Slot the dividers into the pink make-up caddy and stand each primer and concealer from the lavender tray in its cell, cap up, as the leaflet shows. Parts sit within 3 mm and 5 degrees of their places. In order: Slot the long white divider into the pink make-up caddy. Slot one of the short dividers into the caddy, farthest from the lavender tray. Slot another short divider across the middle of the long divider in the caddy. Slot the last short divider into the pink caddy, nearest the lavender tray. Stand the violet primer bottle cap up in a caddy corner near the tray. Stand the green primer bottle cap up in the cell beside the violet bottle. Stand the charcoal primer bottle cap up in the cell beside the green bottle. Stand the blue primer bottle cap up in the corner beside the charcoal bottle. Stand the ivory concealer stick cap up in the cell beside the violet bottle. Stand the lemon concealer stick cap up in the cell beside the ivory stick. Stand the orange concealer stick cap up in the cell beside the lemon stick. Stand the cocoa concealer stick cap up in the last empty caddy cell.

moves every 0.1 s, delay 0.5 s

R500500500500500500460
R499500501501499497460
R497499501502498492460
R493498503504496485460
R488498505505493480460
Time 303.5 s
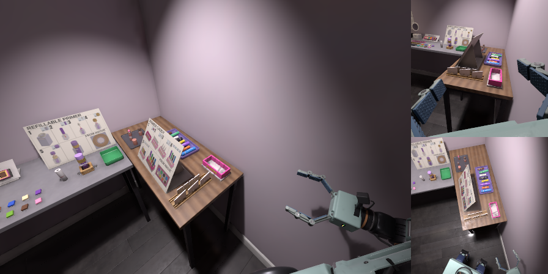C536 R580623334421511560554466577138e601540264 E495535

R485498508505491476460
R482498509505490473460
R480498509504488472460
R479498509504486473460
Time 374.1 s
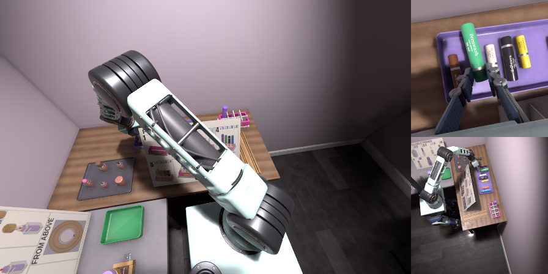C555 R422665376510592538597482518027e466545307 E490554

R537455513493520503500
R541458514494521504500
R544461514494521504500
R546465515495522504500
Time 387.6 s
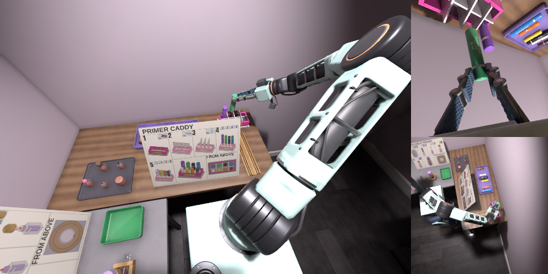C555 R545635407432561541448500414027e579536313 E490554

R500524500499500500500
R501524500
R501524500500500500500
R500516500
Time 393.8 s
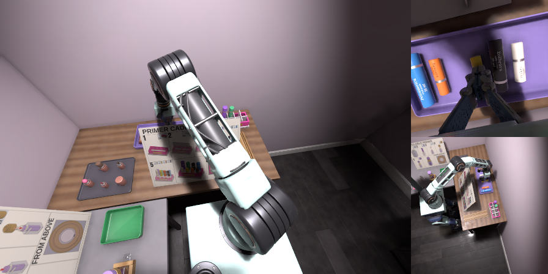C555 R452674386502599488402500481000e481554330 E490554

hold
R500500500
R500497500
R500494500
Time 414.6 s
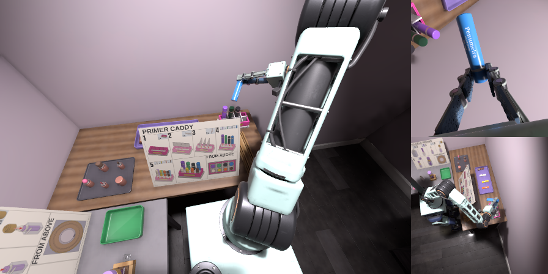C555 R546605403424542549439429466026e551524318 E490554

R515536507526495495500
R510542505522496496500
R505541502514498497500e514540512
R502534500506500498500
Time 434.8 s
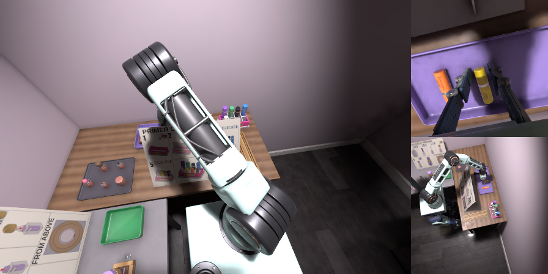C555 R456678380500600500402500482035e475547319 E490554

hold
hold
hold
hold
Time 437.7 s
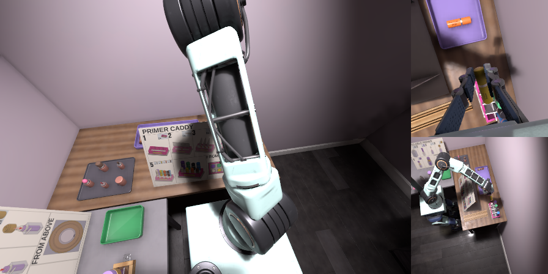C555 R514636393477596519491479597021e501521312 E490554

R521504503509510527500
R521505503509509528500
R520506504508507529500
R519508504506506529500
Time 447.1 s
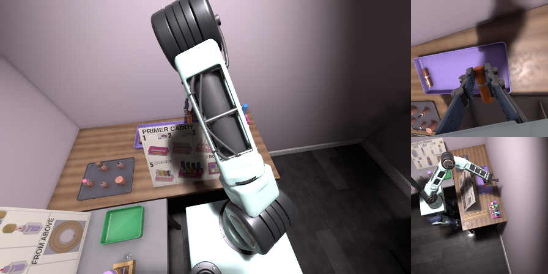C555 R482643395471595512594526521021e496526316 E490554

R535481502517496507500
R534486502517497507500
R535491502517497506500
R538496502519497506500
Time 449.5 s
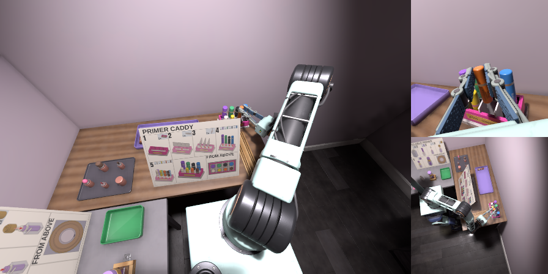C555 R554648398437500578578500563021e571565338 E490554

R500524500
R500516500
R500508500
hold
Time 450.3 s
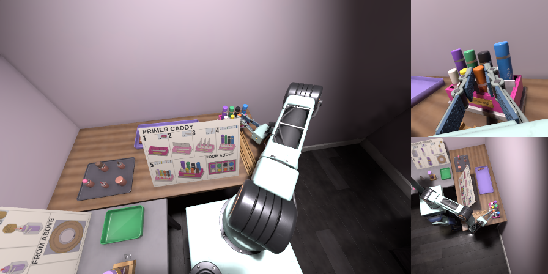C555 R553664398437499577577499563021e574581339 E490554

hold
hold
hold
R505494493
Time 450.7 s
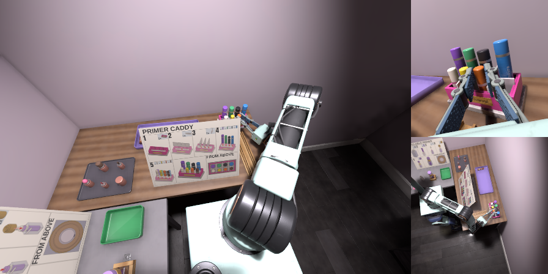C555 R553665398437499578578499563022e574581339 E490554

R510485487500499499500e514485489
R507473487501499494500
R498462491502498488500
R480458499502496482500
R466458507502494478500
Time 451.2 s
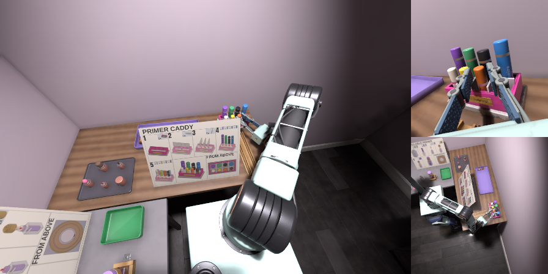C555 R553665398437499577577499563032e574581339 E490554

R457461511503493477500
R452467513504492477500e446445488
R451472513504491477500e445452484
R448475513503490477500
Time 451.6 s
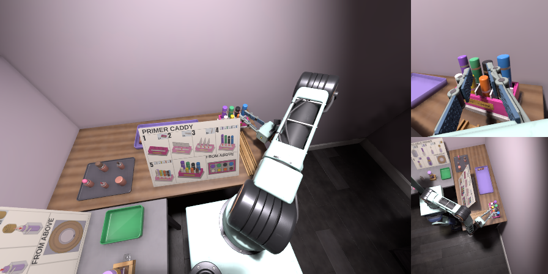C555 R555653393436504577576491564032e575566335 E490554

R446478513503489476500
R444480512504488476500
R443484510504486477500
R443487509503485477500
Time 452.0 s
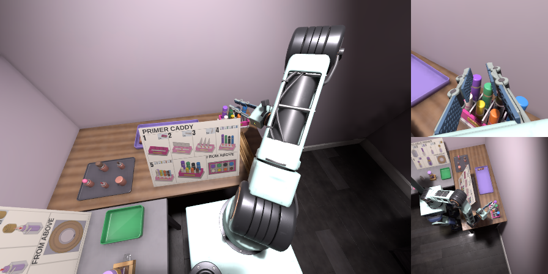C555 R538636398434524571562464569032e554539332 E490554

R442490507503484477500
R442494504503483478500
R441497502503481478500
R440501499503479479500
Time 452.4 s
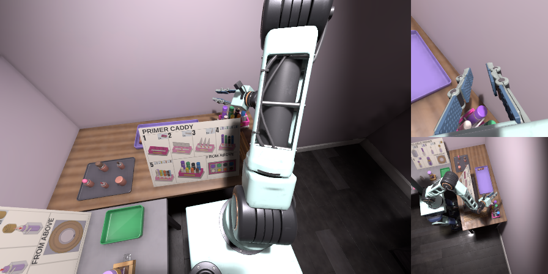C555 R515627403435544562533442575032e533522321 E490554

R440505496502478480500
R443509493501478481500e461512502
R443513490500477482500e458517504
R444517487500476483500e459521506
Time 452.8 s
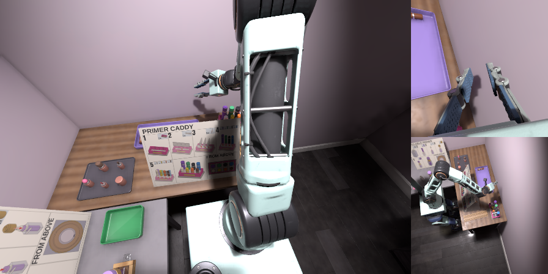C555 R489623407440563549492434575032e520516312 E490554

R446521485499475485500e461526508
R449525483499475486500
R452529482498475488500
R453532480497475490500
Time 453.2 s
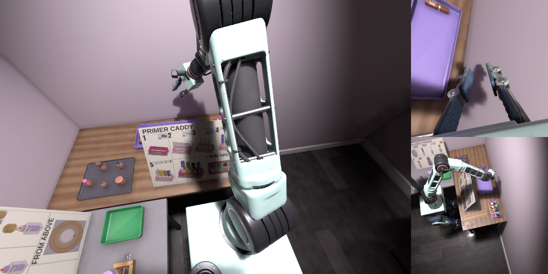C555 R464624405449580532449442563032e505519311 E490554

R458536481496477491500
R462538481496478492500
R467540482496480494500
R473540486496482496500
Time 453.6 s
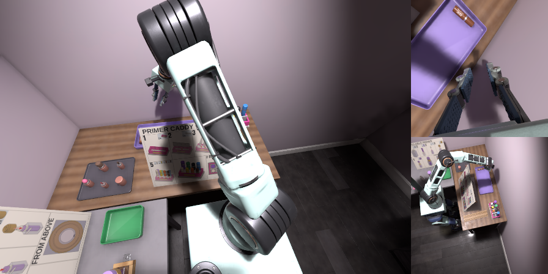C555 R440633400462591514417459538032e487530314 E490554

R481537490497486497500
R487533494498490498500
R493524497499494500500
R497518499499497501500
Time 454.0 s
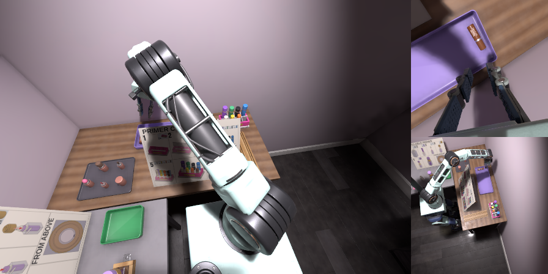C555 R421649391475597496403475506032e474549321 E490554

R499509500
hold
hold
hold
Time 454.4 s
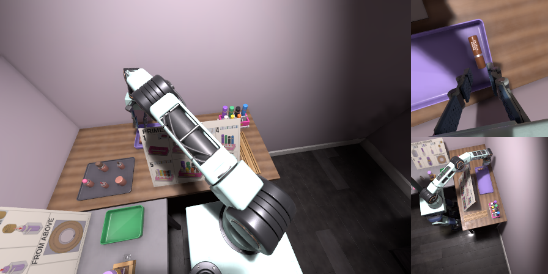C555 R412665386484598486403482486032e469570326 E490554

hold
R498501490501500495468
R496503481502500490500
R494504476502499489500
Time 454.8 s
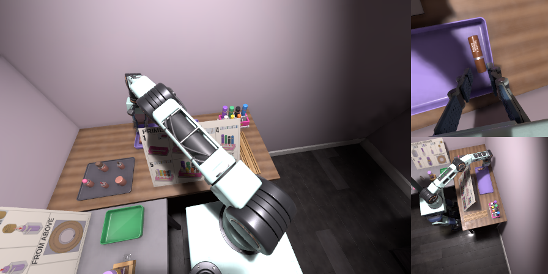C555 R411670386483597485403481483032e469575327 E490554

R495504478502499489500
R497507485501500492500
R498509491500500495500
R500508496500500498500
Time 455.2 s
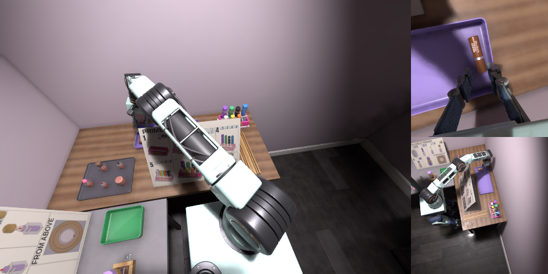C555 R411670384486598485403483483029e467575326 E490554

R500505499
R502502500
R504501501
R506501501
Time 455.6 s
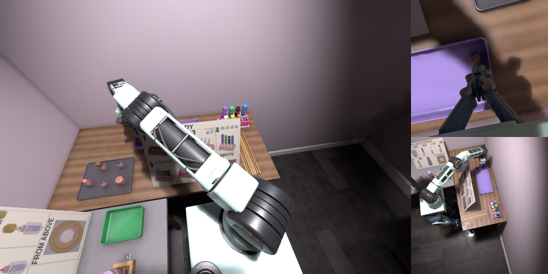C555 R408672376501599488402499482000e461577320 E490554

R507501501
R508501502
R507501502
R506502501
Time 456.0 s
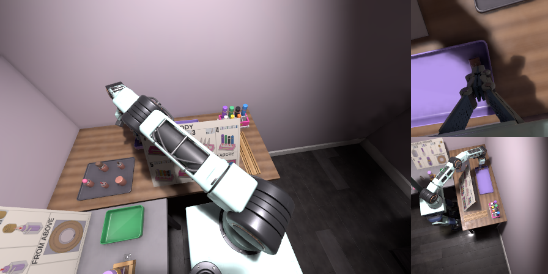C555 R408674375503599488402500482000e460578319 E490554

R504501501
hold
hold
R500500500
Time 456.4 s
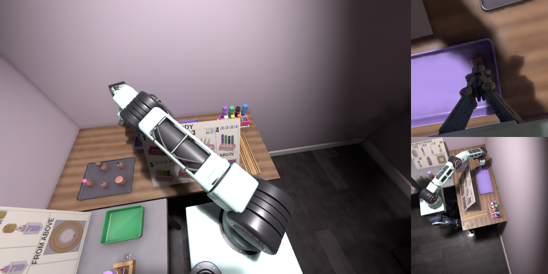C555 R411674376502599488402500482000e461575319 E490554

R500497500
R500494500
R500492500e498496496
R500494500
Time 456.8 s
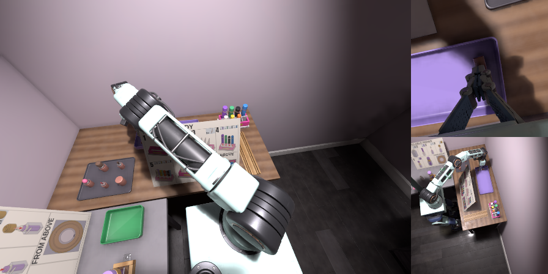C555 R413674376502599488402500482000e461574319 E490554

hold
hold
hold
R499495502500500501527
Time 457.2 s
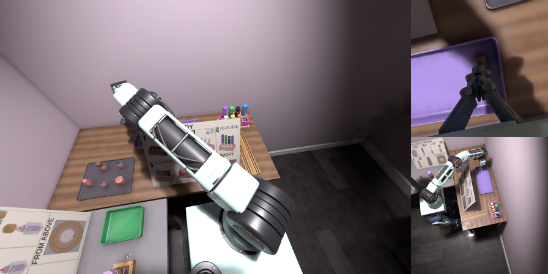C555 R413673376502599488402500482000e461573319 E490554

R499490506500500503500
R498492514499500507500
R497499520498500510500
R497502523498500511500
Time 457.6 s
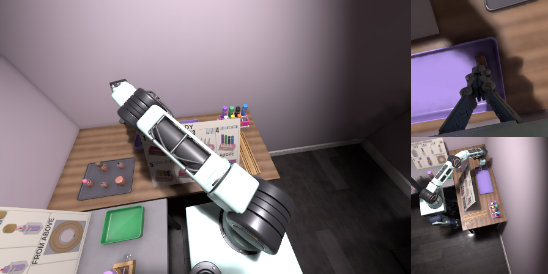C555 R413672376502599488402500482000e461572318 E490554

R497502521498500510500
R498501513499500506500
R499501504
hold
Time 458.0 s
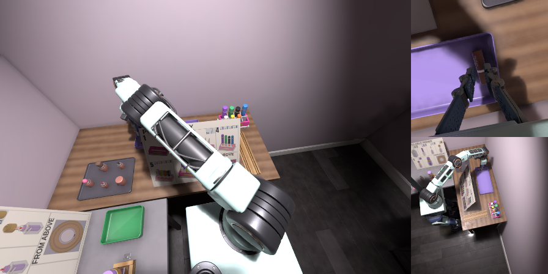C555 R412669380495599487402493482027e463571320 E490554

hold
R499507500500501501500
R498515500
R498518499
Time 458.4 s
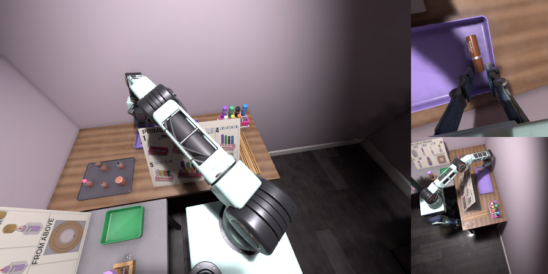C555 R411670387484597484403481482027e469576328 E490554

R498516499
R499510500
R500504500
hold
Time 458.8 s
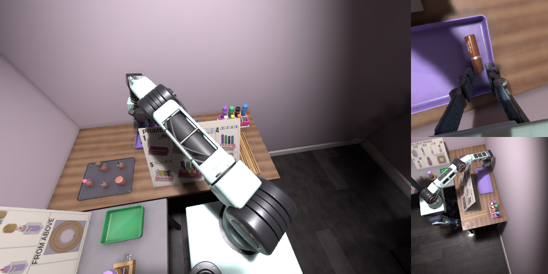C555 R411672387483597485403481483027e469576328 E490554

hold
R500500500500500500473
R500500500
hold
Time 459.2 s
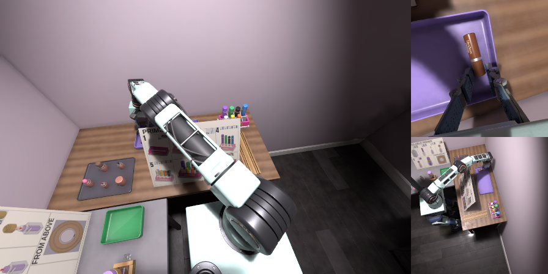C555 R411677387483597485403481483027e469581328 E490554

hold
hold
hold
hold
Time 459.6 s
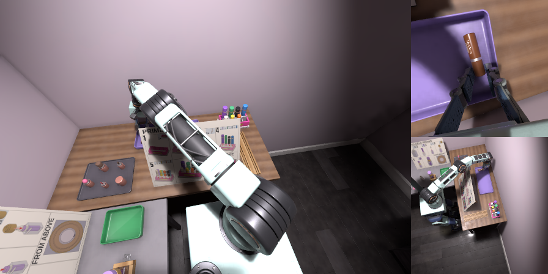C555 R411677387483597485403481483023e469581328 E490554

hold
R500489500
R500477500
R503464500502499501500
R508455501503498503500
R517449501505497505500
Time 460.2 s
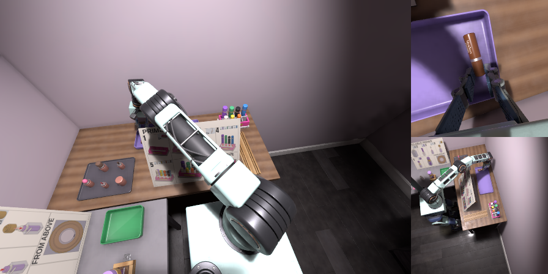C555 R411677387483597485403481483021e469581328 E490554

R526449502506497506500e517437482
R533450503507496507500
R538453503508496507500
R542457504509496507500
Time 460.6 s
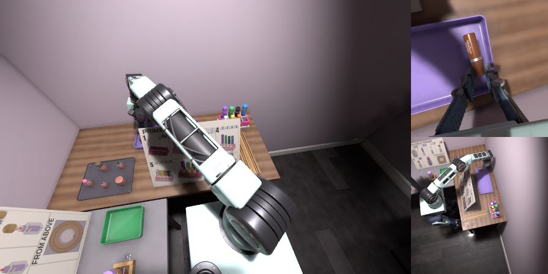C555 R411669387482597486404480482021e469573327 E490554

R544460504509496507500
R546464505510496507500
R549467505510496508500
R552469505511496508500
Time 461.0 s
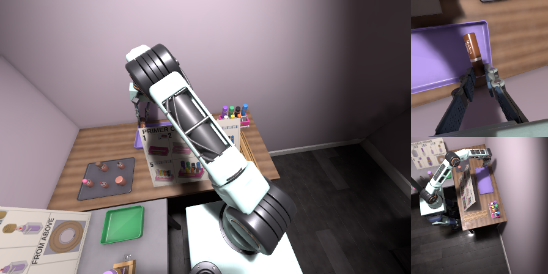C555 R421646388473596494407472476021e477545320 E490554

R553473505511495507500
R553477505512495507500e536481483
R553480506512496507500
R553483506512497507500
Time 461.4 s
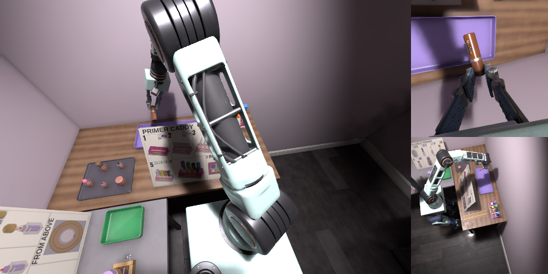C555 R441629389462592507413466465021e494524311 E490554

R552487505512497507500
R551491505512496506500
R551493506513497506500
R554496506513497506500
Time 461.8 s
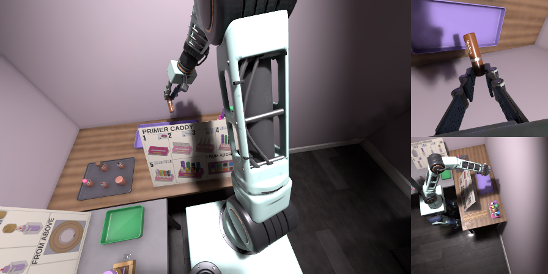C555 R464617391450584520420463453021e512512304 E490554

R556500506514497506500
R558504506515497506500
R558507506516498507500e526514522
R558511506516499507500
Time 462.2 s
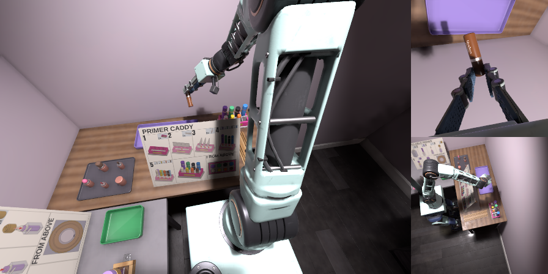C555 R486610393440573532426465443021e525508299 E490554

R556515506515499506500
R556520506516499505500
R555524506516500505500
R552529506515501505500
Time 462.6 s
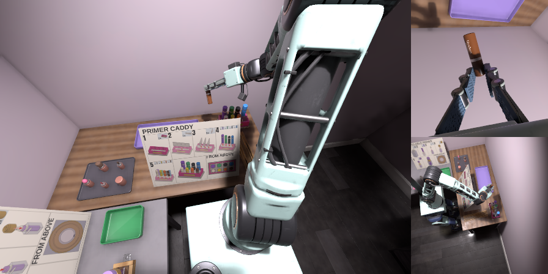C555 R511610395432559543432471433021e536511303 E490554

R548534505515501505500
R540537504513502504500
R534539503512502503500
R523535502509502502500
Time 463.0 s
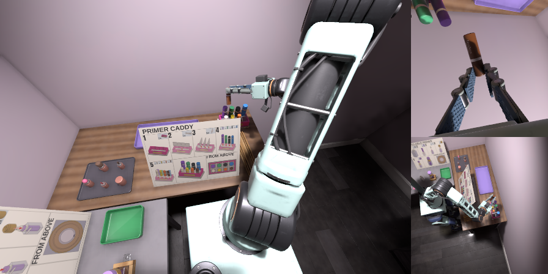C555 R536616397426541554436482426021e551521315 E490554

R514532501506502502500
R507525501504501501500
R503519501
R500510500
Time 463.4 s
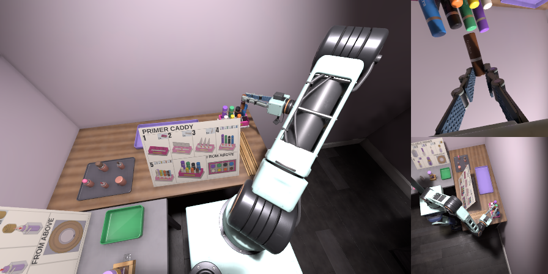C555 R557631399424522561436494423021e571543325 E490554

hold
R500500500
hold
R500502500
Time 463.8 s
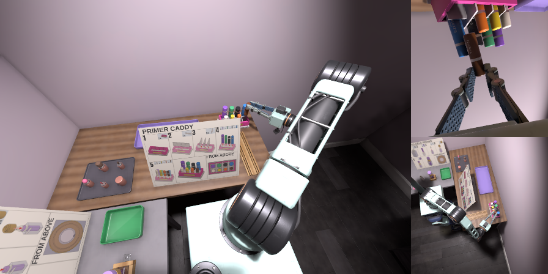C555 R564644400425513564435500424021e582560328 E490554

R500509499500500501500
R501517499e501515505
R501522499
R500525500
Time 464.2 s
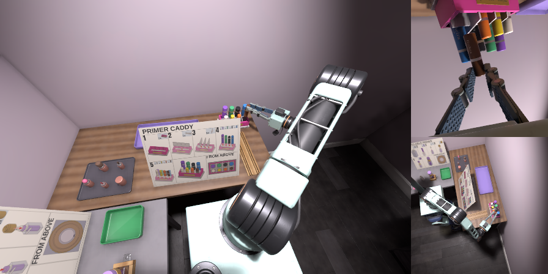C555 R564647400425513565435501424021e582562329 E490554

R500526499499501500500
R500525499
R500517500
R500508500
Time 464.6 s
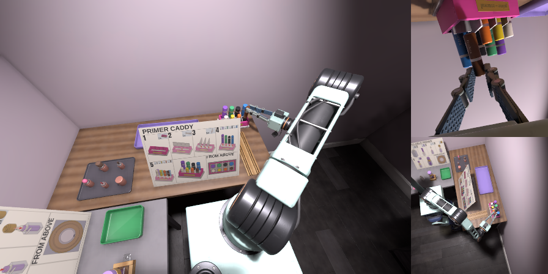C555 R564651400425513564435500424021e583566330 E490554

R501502500
hold
hold
R500501500500500500510
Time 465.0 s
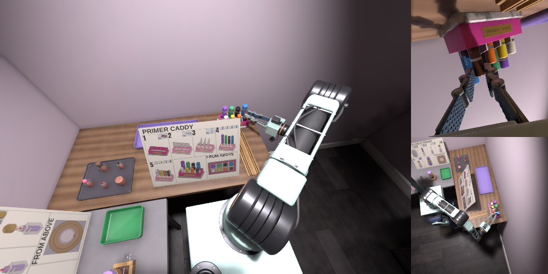C555 R564662400425513565435499424021e585575331 E490554

hold
hold
hold
hold
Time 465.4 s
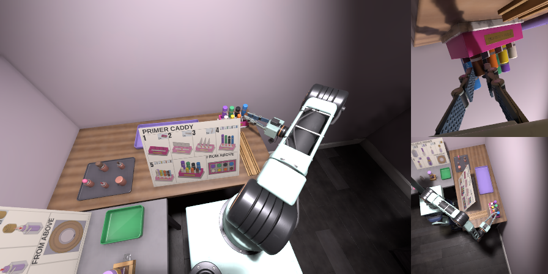C555 R564664400425513565435499424021e585577331 E490554

hold
R506492495
R512483489
R518472483499502497500
R518464479496504495500
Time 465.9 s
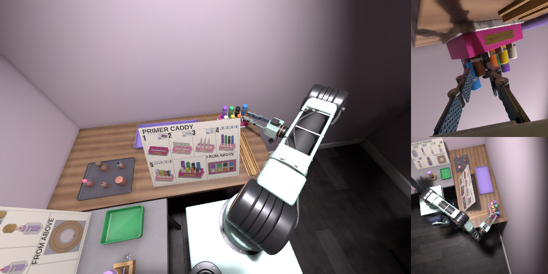C555 R564664400425513565435499424031e585577331 E490554

R511454479493508491500e480429484
R503447480491512487500e461413479
R493449485489513485500
R489455489489513485500
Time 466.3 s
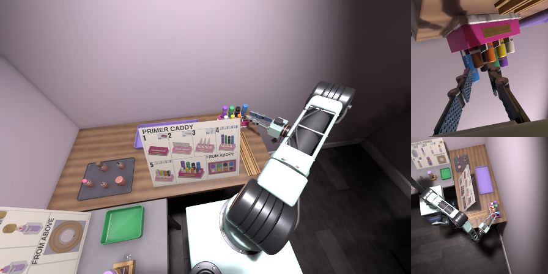C555 R568659396425513565434499425031e586574330 E490554

R488463492490512486500
R489473495492510489500
R492484498495506493500
R496490499497504495500
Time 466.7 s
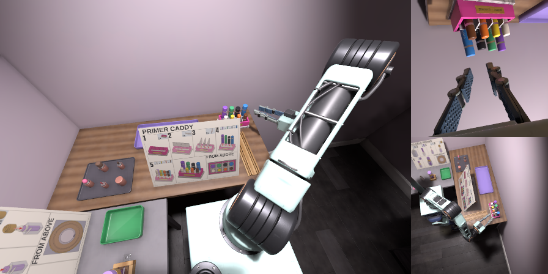C555 R572638388440532573423503436031e577544322 E490554

R498496499
hold
R500500501
hold
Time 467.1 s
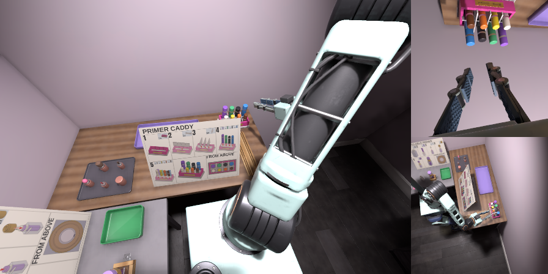C555 R567624385461551577414511450031e555517307 E490554

R500500500
hold
hold
hold
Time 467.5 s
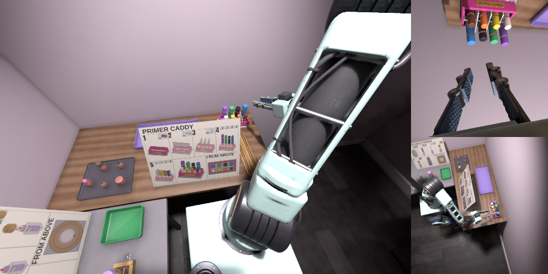C555 R566622384465554577414513451031e550513302 E490554

hold
hold
hold
hold
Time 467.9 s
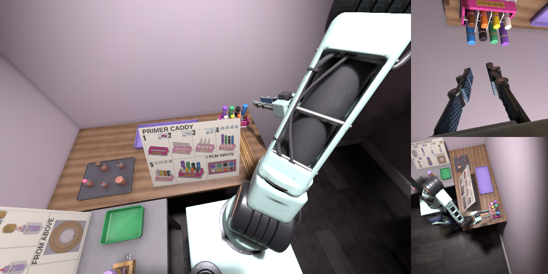C555 R566622384465554577414513451031e550513302 E490554

hold
hold
hold
hold
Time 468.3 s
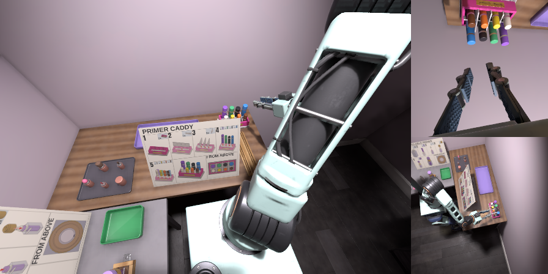C555 R566622384465554577414513451031e550513302 E490554

done
